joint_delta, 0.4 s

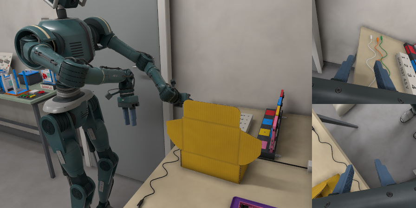R joints 80 25 -107 109 63 -87 29, 397 -107 167, 17 -24 -96, -85 46 -26, 46. L joints 57 11 -83 57 12 -108 -45, 559 244 147, 23 84 -49, 97 -16 18, 46. Torso joints 499. Base. Camera 923 -1015 676, -37 85 -38, 92 38 -6

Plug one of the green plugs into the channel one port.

R504495496494519485476500 L500496492487505488473500
